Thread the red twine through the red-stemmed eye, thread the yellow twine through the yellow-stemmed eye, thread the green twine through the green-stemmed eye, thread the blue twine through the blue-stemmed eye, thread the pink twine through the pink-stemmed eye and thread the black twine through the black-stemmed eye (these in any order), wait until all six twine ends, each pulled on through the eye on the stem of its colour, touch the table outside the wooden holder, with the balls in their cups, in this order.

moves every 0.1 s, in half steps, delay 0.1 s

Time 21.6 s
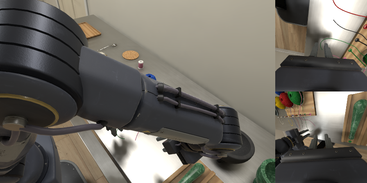C543 R522622325470587540553550431024e476527285 L485650353500600500569500573021e425541353

L497518500
L497512500500500500497
L499506502498500499496
hold
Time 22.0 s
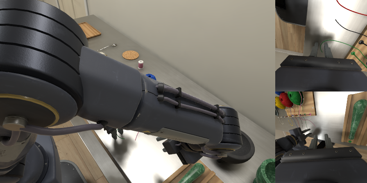C543 R522622325470587540553550431024e476527285 L486654353500600500568500573021e427544353

hold
L498502499500500500497
hold
L497502498500500500497
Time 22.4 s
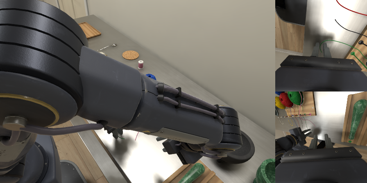C543 R522622325470587540553550431024e476527285 L486654353500600500568500573014e427544353

hold
L497502498500500500497
hold
L496502499500500500497
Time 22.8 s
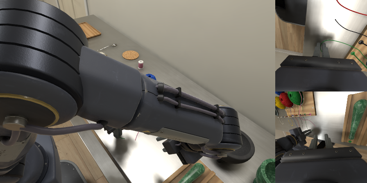C543 R522622325470587540553550431024e476527285 L486654353500600500568500573007e427544353

hold
L497500500
R498498503 L497490500499504502500
R494498508502500501500 L499476502500512500500
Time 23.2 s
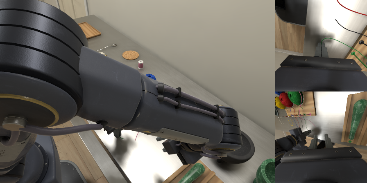C543 R522622325470587540553550431024e476527285 L486654353500600500568500573001e426544353

R491498516 L502454507501530498500
R489500522504502501500 L505440511504548495500
R486500529507502500500 L510440520506566492500
R484500535509502502500 L513448527507580490500
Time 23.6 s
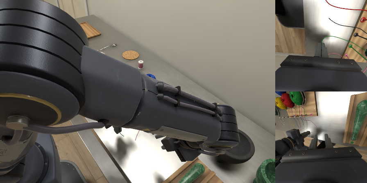C543 R521623327470586541552551432024e476527286 L486646354501600501581498558001e424539356

R481500546509504502500 L515456531508588489500
R479500552510504503500 L516458532505588486500
R477500555510504503500 L516458532503588485500
R476500557510504503500 L518456533502590484500
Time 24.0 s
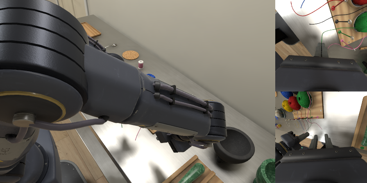C543 R517623336469583547550556434024e477527286 L490637359510599503599489503001e420533365

R476500557512504501500 L522460534499590482500
R476500559513504502500 L530460540495588476500
R477500558513504502500 L545466550487582471500
R477502555510504503500 L559474558482576464500
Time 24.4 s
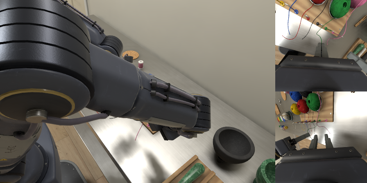C543 R513623348469578554547562437024e477528288 L495629366522597491580477445001e417529383

R480500547509502502500 L571486562476560462500
R483500540509502502500 L573498553472544464500
R486500532507502500500 L560512529473530470500
R487500525507502500500 L547524507476524475500
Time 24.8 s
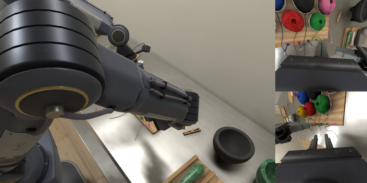C543 R510624358469574560545567441024e479529289 L509626378535586464541451423001e419540410

R490498517 L530524490481518481500
R493498510 L518520489487512488500
R495498506 L509510492
hold
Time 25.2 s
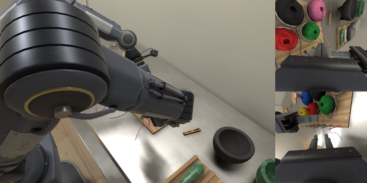C543 R508624362469572563544569443024e480529290 L517630378540575448523436426001e423553421

hold
L496500499
hold
hold
R496500502 L497498500495494506500
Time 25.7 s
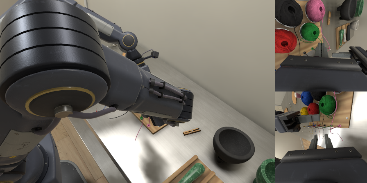C543 R508624362469572563544569443024e480529290 L517631377541574447523436427001e423554422

R495502504 L497498498491486513500
R494506505 L495500496482474524500
R492508507 L495500494479466529500
R492512511 L495498494479470525500
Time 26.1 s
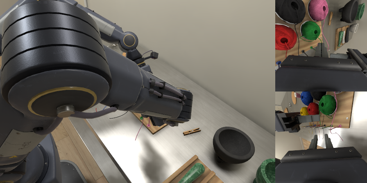C543 R508625363469572563544569443024e480529290 L517631377539575446535434434001e424554421

R491514513 L495498496485480517500
R489516515 L492498497491490508500
R488516516 L491498496498496503500
R489516515 L488498493
